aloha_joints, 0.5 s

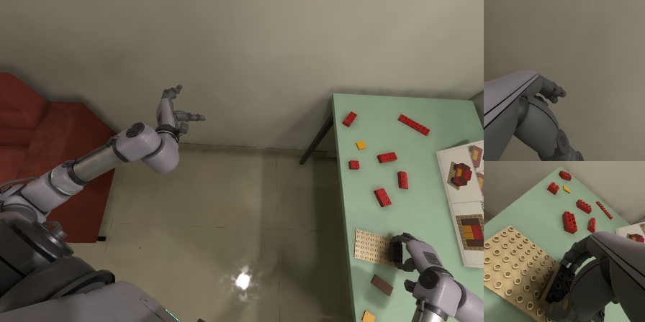R joints 2 27 89 42 -58 -27, 482 -405 32, 0 -1 -100, 93 38 -1, 57, tips 16 11 124, 24 84 125, 5 83 125, -12 43 55, -28 40 51. L joints -19 48 131 159 68 -53, 463 401 247, 83 -5 -56, -23 -94 -25, 96, tips 15 12 123, 26 -106 124, 5 -106 125, -16 -106 122, -40 -102 103. Torso joints 525. Base. Camera 206 31 832, 30 20 -93, 56 -83 0
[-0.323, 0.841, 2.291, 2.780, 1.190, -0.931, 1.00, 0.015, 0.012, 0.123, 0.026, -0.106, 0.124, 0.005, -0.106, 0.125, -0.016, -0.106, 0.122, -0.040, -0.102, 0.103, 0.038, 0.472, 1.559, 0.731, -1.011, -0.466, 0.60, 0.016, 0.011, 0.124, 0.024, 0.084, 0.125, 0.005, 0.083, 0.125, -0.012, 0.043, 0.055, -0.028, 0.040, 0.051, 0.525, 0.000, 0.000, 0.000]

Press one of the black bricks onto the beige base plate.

[-0.328, 0.851, 2.293, 2.782, 1.194, -0.923, 1.00, 0.015, 0.012, 0.123, 0.026, -0.105, 0.124, 0.005, -0.106, 0.125, -0.016, -0.106, 0.122, -0.040, -0.102, 0.103, 0.025, 0.452, 1.531, 0.727, -0.978, -0.492, 0.44, 0.019, 0.053, 0.112, 0.022, 0.062, 0.122, 0.005, 0.061, 0.119, -0.012, 0.043, 0.055, -0.028, 0.041, 0.051, 0.525, 0.000, 0.000, 0.000]
